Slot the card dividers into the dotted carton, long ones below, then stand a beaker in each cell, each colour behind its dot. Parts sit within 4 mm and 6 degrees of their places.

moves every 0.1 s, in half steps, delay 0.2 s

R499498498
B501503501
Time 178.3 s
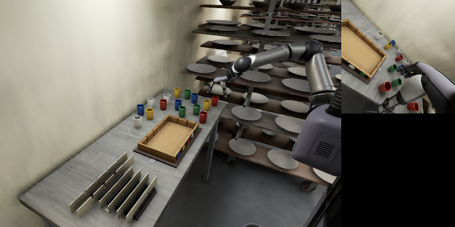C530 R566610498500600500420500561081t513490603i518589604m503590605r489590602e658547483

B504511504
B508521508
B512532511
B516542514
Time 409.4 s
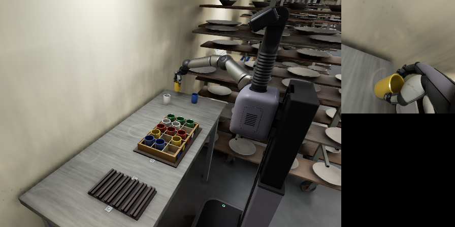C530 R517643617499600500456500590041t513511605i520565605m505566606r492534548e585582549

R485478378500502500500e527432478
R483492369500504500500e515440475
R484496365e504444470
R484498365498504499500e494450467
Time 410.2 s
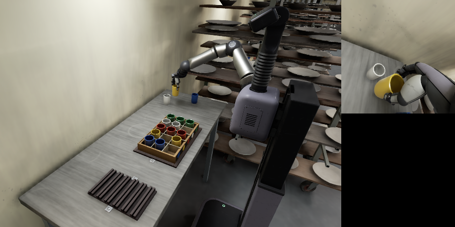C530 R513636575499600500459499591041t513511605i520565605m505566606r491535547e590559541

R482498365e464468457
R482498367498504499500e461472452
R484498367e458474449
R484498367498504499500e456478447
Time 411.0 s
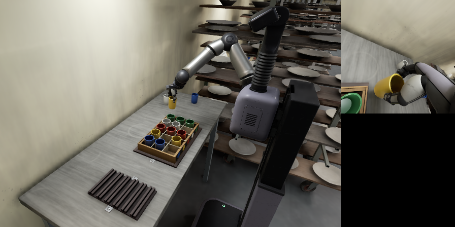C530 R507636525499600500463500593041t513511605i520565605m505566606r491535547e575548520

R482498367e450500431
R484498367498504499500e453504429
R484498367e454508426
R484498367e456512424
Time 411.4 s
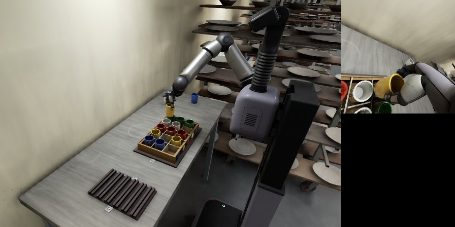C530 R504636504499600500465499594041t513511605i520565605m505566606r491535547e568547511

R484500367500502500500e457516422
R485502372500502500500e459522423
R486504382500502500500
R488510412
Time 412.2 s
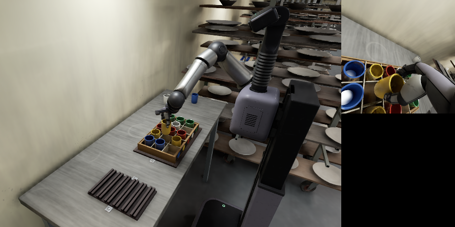C530 R500638465500600500468500595041t513511605i520565605m505566606r491535547e555553486

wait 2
R500500500
R501500502
Rt500513498i500495500r500501499
R501500502
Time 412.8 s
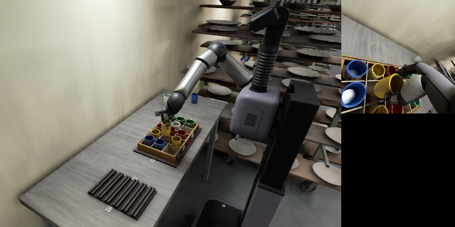C530 R499638464500600500467500595041t513511605i520565605m505566606r491535547e554553484

hold
hold
hold
R501514498e487518511
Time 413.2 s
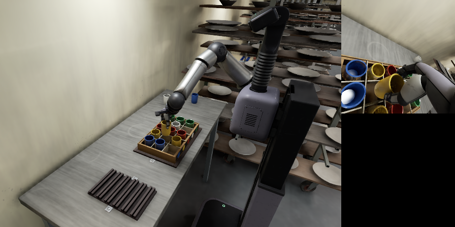C530 R499639465500600500467500595041t513512605i521565606m505566606r491536546e554553485

R499534496501500498500e476532514
R499560496e466548512
R499578498e460560512
R501578498e462564517
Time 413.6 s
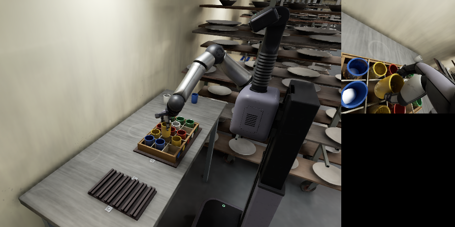C530 R499644464500600500468500595041t513512605i521565606m505566606r491536546e551558486

R501564498e468558518
R501544498e480540511
R502526501e489522503
Re496510501
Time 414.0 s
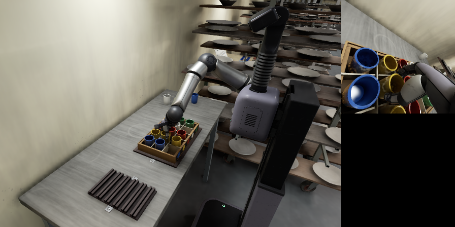C530 R499656464501600500468500595041t513512605i521565606m505566606r491536546e545568489

hold
hold
hold
Rt501509499i499496500m499495499
Rt500503500i500499500m500498500
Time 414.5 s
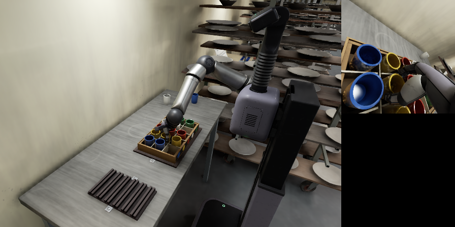C530 R499658464500600500467500595041t513512605i521565606m505566606r491536546e544569489

Rt500499500i500501500m500501500
Rt500498500i500502500m500502500
Rt500497500i500503500m500504500
Rt500496500i500505500m500504500
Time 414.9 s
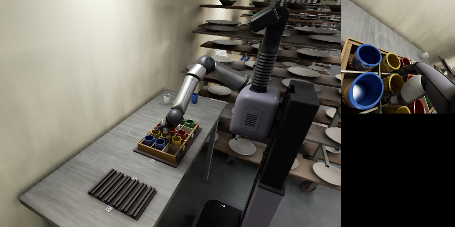C530 R499658464500600500467500595044t513510605i521566606m505567606r491536546e544569489

Rt500491500i500510500m500509500r500499504
Rt500493500r501497505
R501498498r501498506
Rt500499500r500499505
Rr500500504
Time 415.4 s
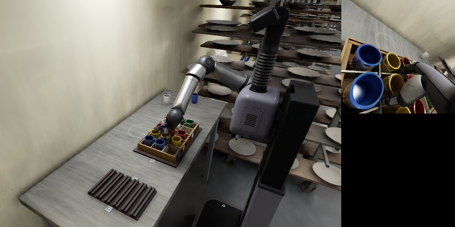C530 R499658464501600500467500595059t513503605i521575606m505574606r491535549e544569489

R500496500
R500492500
R502480501
R502470501
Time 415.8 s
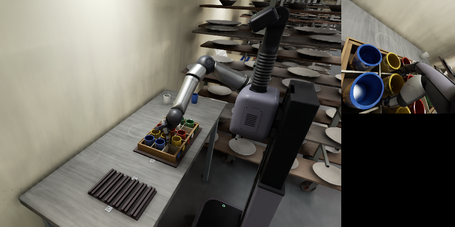C530 R499658464500600500467500595063t513502605i521577606m505577606r492534555e545569489

R502454507
R501446519
R502452554e525468546
R501466589e529472568
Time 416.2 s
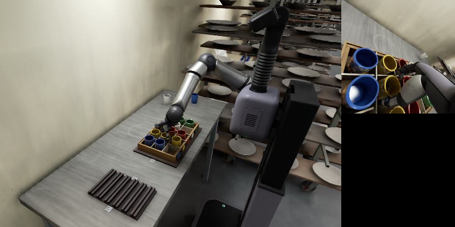C530 R499653465500600500468500595063t513502605i521577606m505577606r492534555e546566490

R502482616e532478581
R503494627e536484582
R502498631e539490581
R502500631e541494577
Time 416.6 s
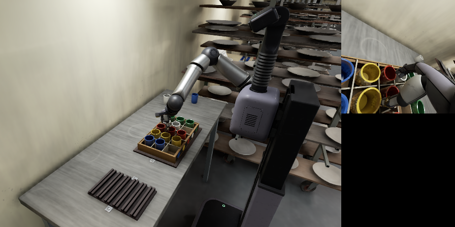C530 R499646478500600500467500595063t513502605i521577606m505577606r492534555e551561501

R502498631e543498572
R504500632e544500568
R504500632e545504566
R502498631e544508561
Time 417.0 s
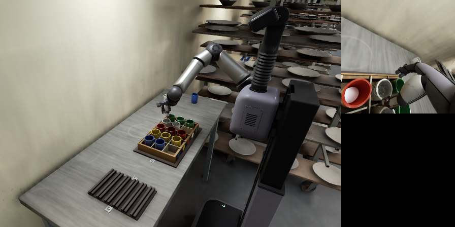C530 R499646502500600500467500595063t513502605i521577606m505577606r492534555e558559515

R502498631e543512557
R502498631e540516552
R502498631e537520549
R502498631e534524544
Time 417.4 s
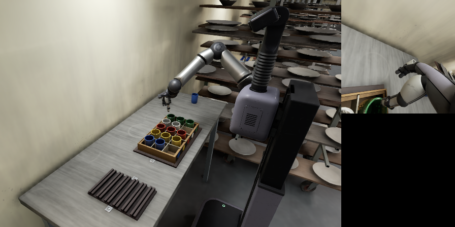C530 R499646526501600500467501595063t513502605i521577606m505577606r492534555e566561527

R502498631e531526539
R503500629e526530536
R501498629501502502500e518532532
R501500629e513536528
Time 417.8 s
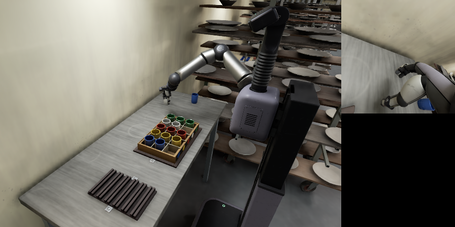C530 R499646550501600500467501595063t513502605i521577606m505577606r492534555e572565535

R502502625e506540524
R503508615500500500500e499546520
R503514583e494540515
R501518550
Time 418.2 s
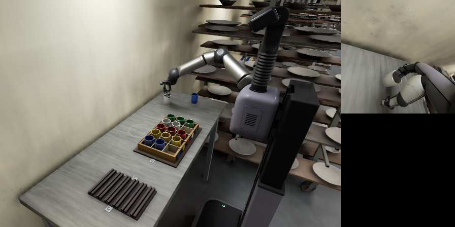C530 R499647574500600500468500595063t513502605i521577606m505577606r492534555e575571541

R501514521
hold
hold
hold
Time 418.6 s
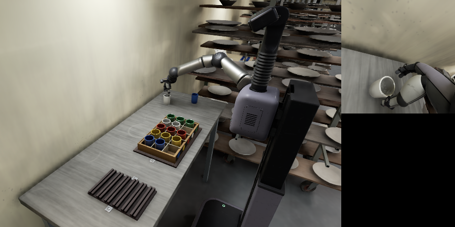C530 R499650586500600499468501595063t513502605i521577606m505577606r492534555e573577543

hold
hold
R501496496
R500496494
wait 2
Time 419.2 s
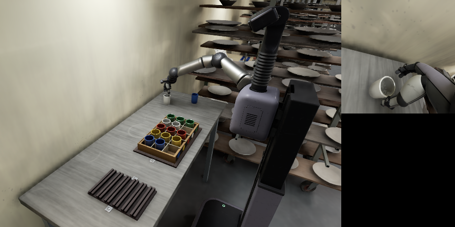C530 R499650586500600500468500595063t513502605i521577606m505577606r492534555e573577543

hold
R501512498t500503500i499498500m500496500
R500526500t500504500i499497500
R500538500t500504500m500495500
R498540499t500504500i500497500m500495500
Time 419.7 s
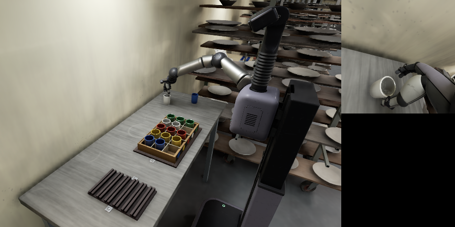C530 R498651586500600500468500595060t513503605i520576606m505575606r492534555e573578542

R501532498t500504500i500497500m500495500
R501520498t500504500m500495500
R501508498t500504500i500497500m500494500
Rt500504500i500497500m500494500
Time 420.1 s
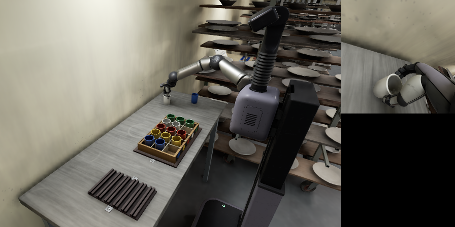C530 R498658586500600499468501595052t513507605i520573606m505570606r492534555e571581542

Rt500504500i500497500m500499500
Rt500499500i500496500
Ri500496500m500500499
Ri500495499
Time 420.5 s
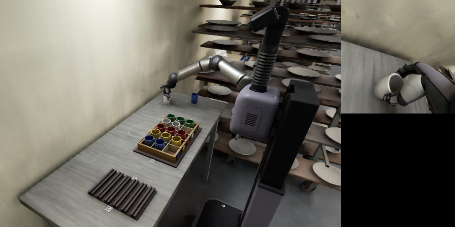C530 R498659586500600500468500595046t513509605i520568606m505567606r492534555e571581542

Ri500495500
Ri500497500
Rt500505500i500499500m500498500
R501496496t500510499i500497499m500496499r500500498
R501488496t500513499i500495499m500495499
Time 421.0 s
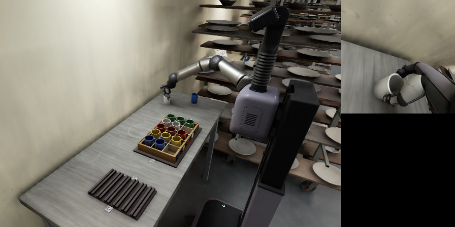C530 R498659586500600500468500595045t513508605i520565606m505566605r492534555e571581542

R501474498m500495499r500500497
R501456498t501512499i499493499m500493499
R501440498r500500498
R502420494r500500498e522468502
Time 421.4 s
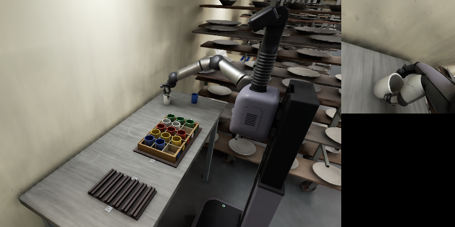C530 R498657586500600499468501595042t512510605i520565605m505565605r492534553e571581542

R503408488i499493499r500500498e527462501
R510414463
R518432432r500500498
R528458402
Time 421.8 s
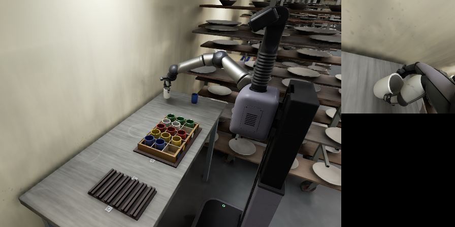C530 R499641584500600500468500595042t513510605i520564605m505565605r492534550e576573542

R533480385
R535494375r500501499e529456485
R535498371e521462483
R535498371e513466481
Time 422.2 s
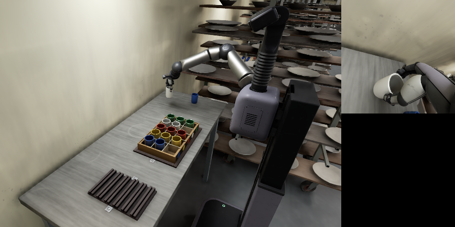C530 R503636568500600500468500595042t513510605i520564605m505565605r492534549e581564540

R535498371e504466476
R535498371r500501499e497466472
R535498371e490468468
R535498371e483470464
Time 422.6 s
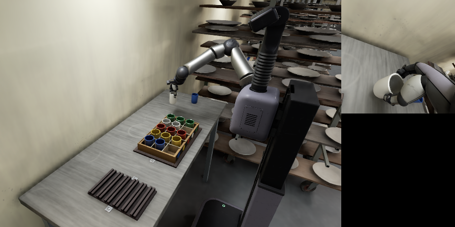C530 R510636546500600500468500595042t513510605i520564605m505565605r492535548e584558537

R535498371e477472461
R535500371e471474455
R534500372e466476449
R534500372e463478445
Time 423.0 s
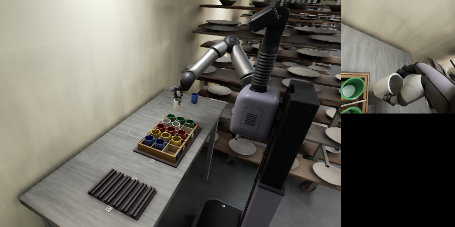C530 R517636523500600500468500595042t513510605i520564605m505565605r492536547e581552531

R534498372e460482440
R533500376e457486437
R530504388e457490437
R523512415e462498448
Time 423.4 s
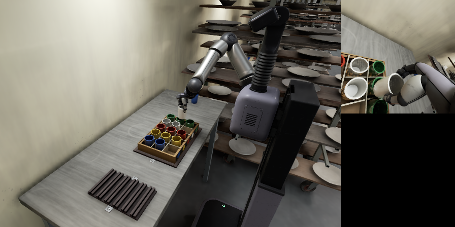C530 R523636500500600500468500595042t513510605i520564605m505565605r492536547e575547521

R515516444e470504463
R507512473500500500500e482506481
hold
hold
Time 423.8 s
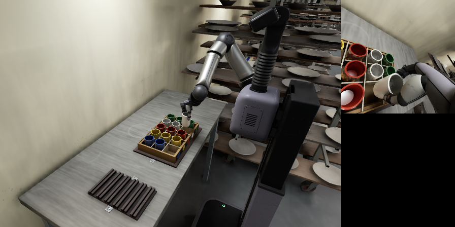C530 R527638486500600500468500595042t513510605i520564605m505565605r492536547e568546511

hold
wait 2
R500500500t502513498
hold
R500500500
